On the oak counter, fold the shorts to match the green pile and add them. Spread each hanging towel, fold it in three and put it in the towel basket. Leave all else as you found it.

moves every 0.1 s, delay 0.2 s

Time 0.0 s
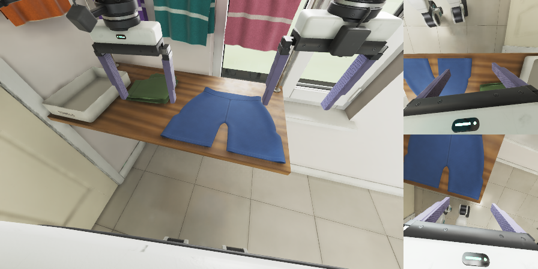C552 R557562321500600500599500488128e611505270 L464569336500600500401500512128e401512296 E507552

hold
E506490
E520465
E539432
E555404
E562391
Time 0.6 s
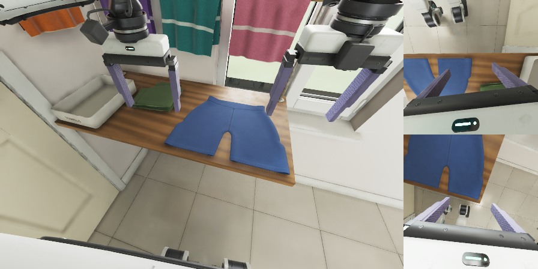C541 R566566313500600500597500478128e614509256 L475573337500600500403500522128e409516304 E513541

E558398
E545422
hold
hold
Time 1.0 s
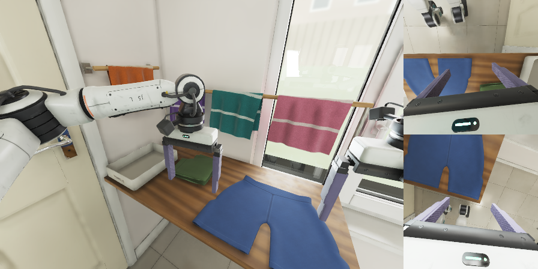C519 R583574295500600500590500457128e617518229 L499581338500600500410500543128e427524320 E526519

hold
hold
hold
hold
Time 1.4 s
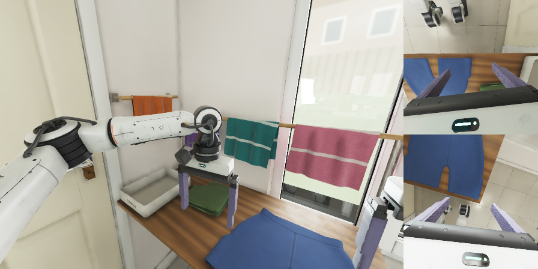C515 R586576291500600500588500453128e617519224 L504583338500600500412500547128e431526323 E528515

hold
E496500
E482499
E458498
E430496
E402495
E377494
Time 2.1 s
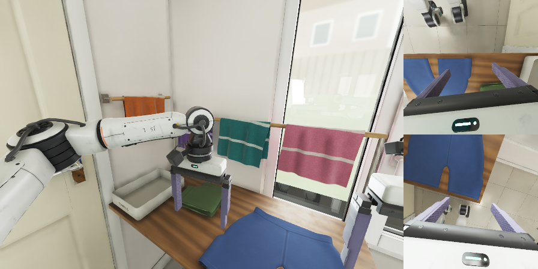C515 R578576300500600500593500463128e617520237 L492583338500600500407500537128e421526315 E522515

E357493
E343493
E336493
E335492
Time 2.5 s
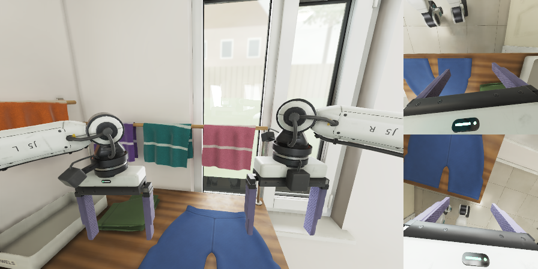C513 R529577329500600500599500517128e595520296 L436584317500600500401500483128e387527260 E490513

E342492
E355493
E375494
E399496
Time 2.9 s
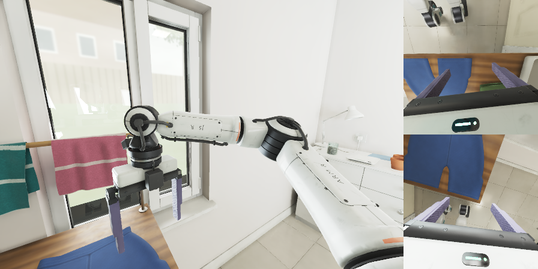C511 R447578318500600500557500582128e517521342 L391585242500600500443500418128e398528168 E445511

E428497
E458498
hold
hold
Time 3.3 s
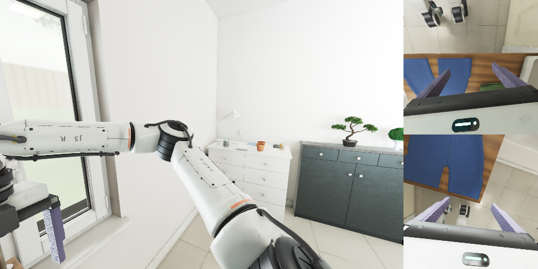C510 R418578292500600500523500597128e474521340 L393585201500600500477500403128e426528135 E423510

hold
hold
hold
hold
E502501
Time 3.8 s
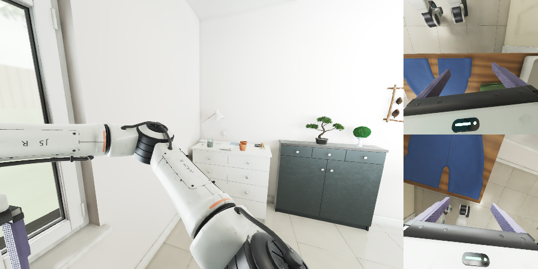C510 R416578290500600500521500598128e472521339 L394585199500600500480500402128e428528133 E422510

E515506
E540516
E571529
E601542
E626552
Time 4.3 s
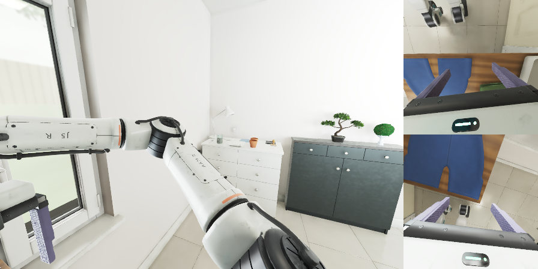C513 R426577302500600500535500594128e488520342 L391584215500600500466500406128e415527144 E430513

E643559
E651562
E648561
E635555
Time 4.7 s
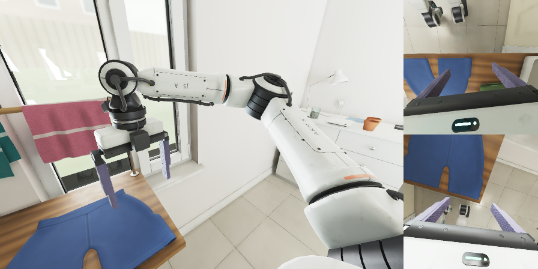C530 R490570333500600500586500551128e564514325 L408577287500600500414500449128e383520217 E469529

E614547
E585535
E551521
hold
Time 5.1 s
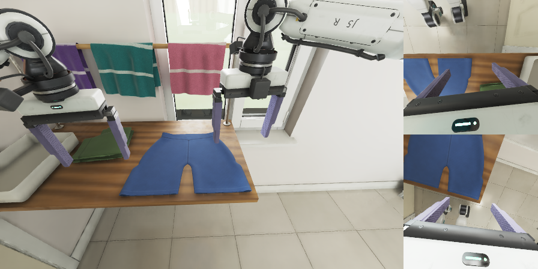C540 R537566329500600500600500508128e600510289 L443573323500600500400500491128e390516272 E495540

hold
hold
hold
hold
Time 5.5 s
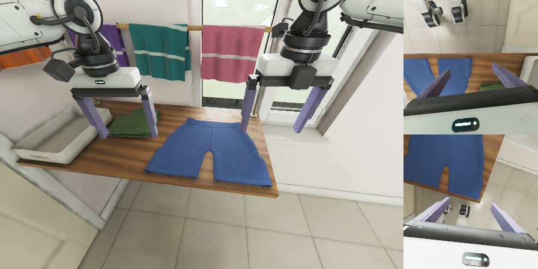C542 R545565325500600500600500500128e605509281 L452572328500600500400500500128e394515281 E500542

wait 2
B508500500
B523500500
B538500500
B547500500
B548500500
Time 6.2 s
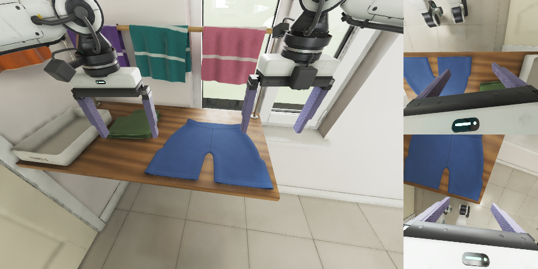C542 R545565326500600500600500500128e605509284 L452572329500600500400500500128e394515284 E500542

B541500500
B528500500
B512500499
B508500489
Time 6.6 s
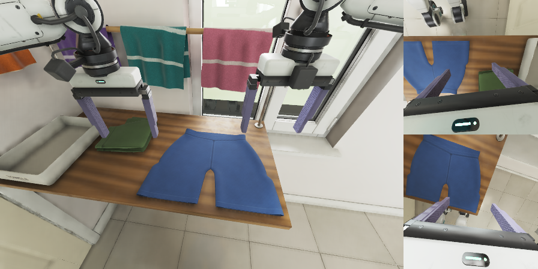C542 R546566325500600500600500500128e605509280 L452573328500600500400500500128e394515280 E500542

B517500472
L501501502 B528499458
R502503503 B531498456
B524499466
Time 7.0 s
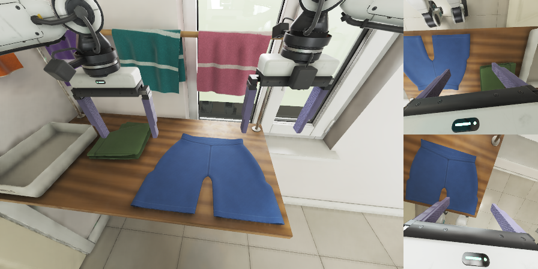C542 R546565326500600500600500500128e607509281 L452572329500600500400500500128e396515286 E500542

B511500484
R498498498
R498498499
hold
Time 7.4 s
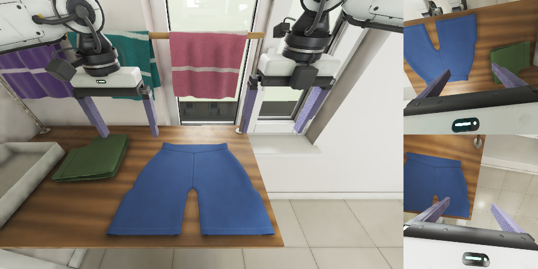C542 R546566325500600500600500500128e605509281 L452573328500600500400500500128e394515281 E500542

hold
hold
hold
R500501498500500500492 L503501501500500500492
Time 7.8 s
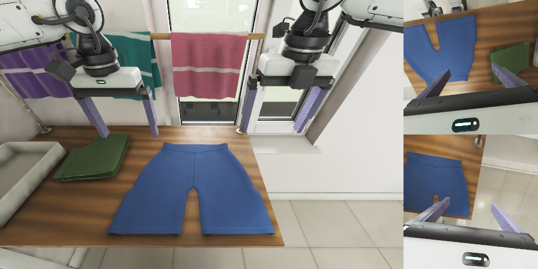C542 R546565326500600500600500500128e605509281 L452572328500600500400500500128e394515281 E500542

R500503496500500500484 L507502502500500500484
R501505493 L513503503501500500500
R501507490500500500477 L518505505502500500477
R501509488 L523507506502500500500
R501511486500500500483 L527508507502500500492
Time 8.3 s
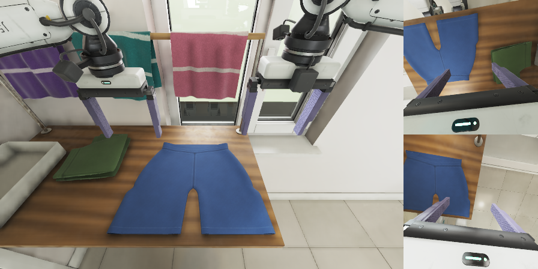C542 R546567323500600500600500500125e607510280 L456574330500600501400500500114e398515284 E500542

R501512483 L532509509502500500500
R501514481500500500492 L535510510503500500492
R501515480 L538512510503500500500
R501516479499500500492 L539512510503500499492e531499513
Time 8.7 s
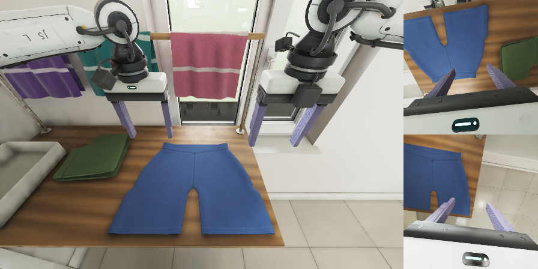C542 R546572316500600501600500500089e611512278 L469577333500600504400500500089e408516290 E500542

R501517479 L540513510503500499500
R501518479500500501493 L540514511503500500492
R501519479e508504493 L541515511503501500500
R500519479499500500492 L541514510503501499493
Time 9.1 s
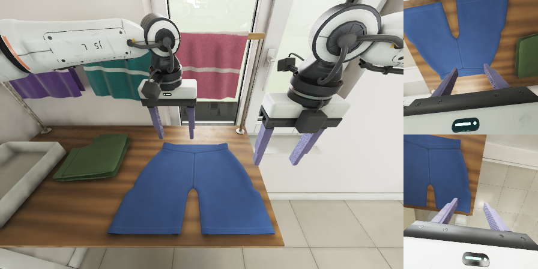C542 R547580307500600500600500500074e615515275 L486583338500600508400500500073e423517296 E500542

R500518481 L538514509503500499500
R500519482500500500492 L536515509503500500492
R500519484 L534515509503500500500
R500518487500500500492 L531515507502500499492
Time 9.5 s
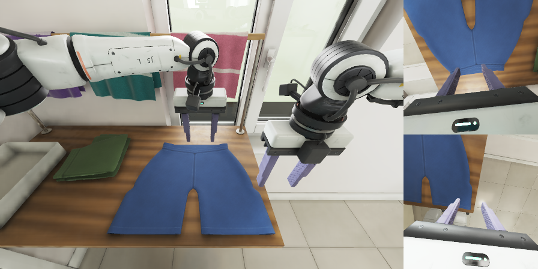C542 R547588298500600500600500500058e618518273 L504590342500599511400500500058e440521299 E500542

R499517490 L527515506
R498517492 L523514505501500500500
R498517494 L519515503
R498517495 L517516502
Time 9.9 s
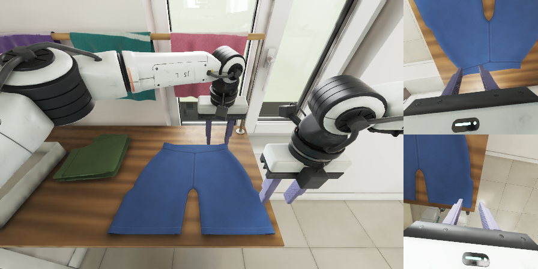C542 R546596292500600501600500500050e619521274 L517597345500599513400500500050e453526299 E500542

R497518496 L516518502
R497519497e497506505 L515519502
R498518497e498506504 L514519502
R498517497e498506504 L512517502
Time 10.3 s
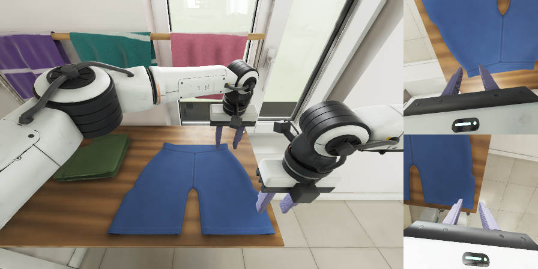C542 R545604290500600500600500500050e618524276 L525604346500599513400500500050e462532298 E500542

R498515498e498506504 L509515501
R498512499e497505504 L505513501
R499510500 L502511500
R500508500 L501508500
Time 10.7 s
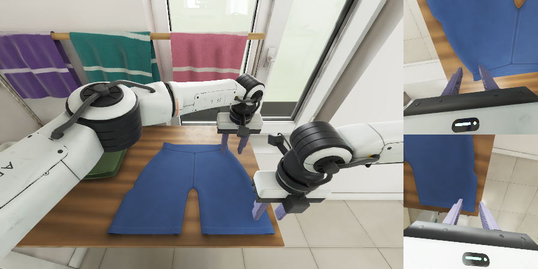C542 R545612289500600500600500500050e616526278 L529611347500599513400500500050e467536297 E500542

R500506500 L500505500
R500504500 L500504500
hold
hold
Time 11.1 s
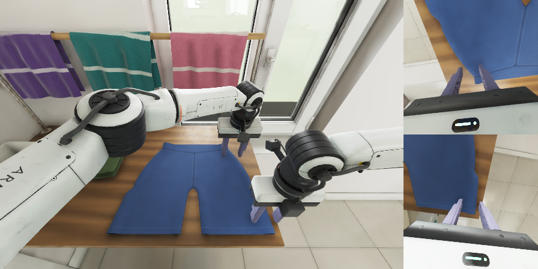C542 R544615289500600500600500500050e616528278 L530615347500599513400500500050e468538297 E500542

hold
R500502500 L500501500
R500504500 L500503500
R500504500 L500504500
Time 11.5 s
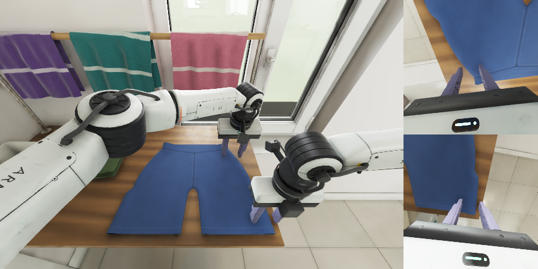C542 R544615289500600500600500500050e616528278 L530615347500599514400500500050e468538297 E500542

R500504500 L500503500
hold
hold
hold
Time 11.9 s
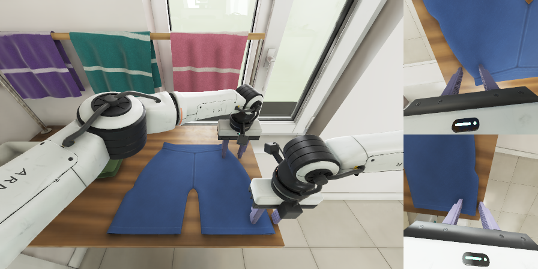C542 R544617289500600500600500500050e616529279 L530617347500599514400500500050e468538297 E500542

L500501500
R500501500
L500501501
R500501500
L500501500
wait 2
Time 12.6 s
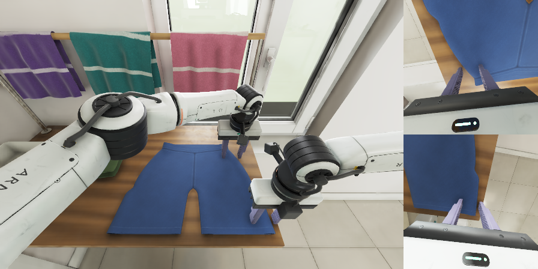C542 R544617289500600501600500500049e616529279 L530617347500599513400500500050e468539297 E500542

R500502500
L500502500
R500502500
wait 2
R500503500499500500495 L500502500500500499495
hold
L500502500500500500500
R501502500500500499500
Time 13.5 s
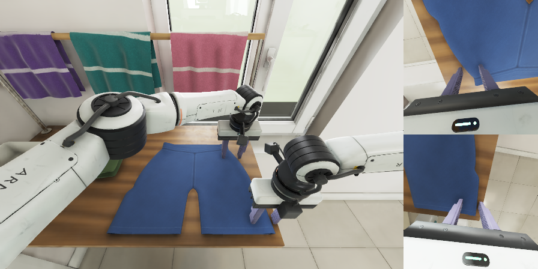C542 R544617289499600500600501500045e616529279 L530617347500599514400500500050e468539297 E500542

hold
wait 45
R501502500500500499494 L501502500500500499493
hold
R501502500500500499494
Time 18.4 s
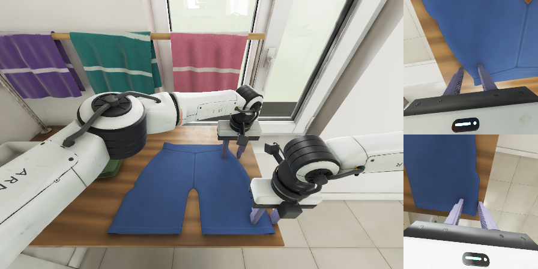C542 R544617289499600500600501500045e616529279 L530617347500599514400500500045e468539297 E500542

hold
hold
hold
R501502500500500499494 L501502500500500500495
hold
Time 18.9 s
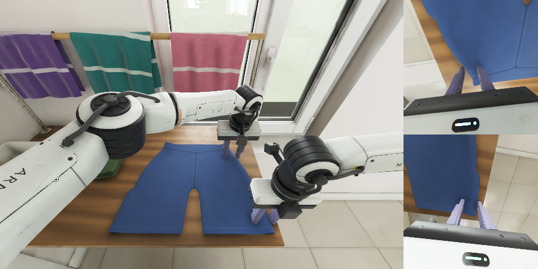C542 R544617289499600500600501500039e616529279 L530617347500599514400500500039e468538297 E500542

hold
hold
R502502500499500500495 L501502500500500499495
hold
hold
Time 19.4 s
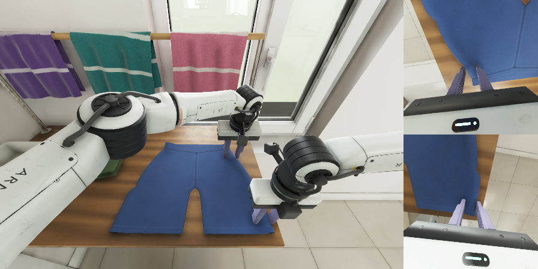C542 R544617289500600501600500500029e616529279 L530617347499599514400499500029e468538297 E500542

R501502500500500499500
R501502500500500499494 L501502500500500500494
hold
hold
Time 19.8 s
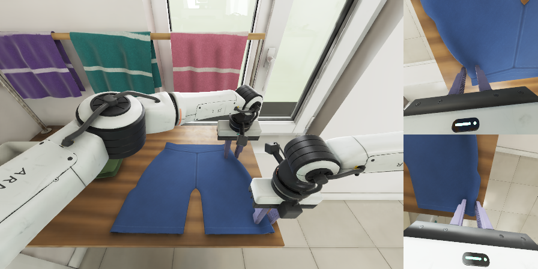C542 R544617289499600500600501500023e616529279 L530617347500599514400500500024e468538297 E500542

hold
R501501500500500499495 L501502500500500499495
hold
hold
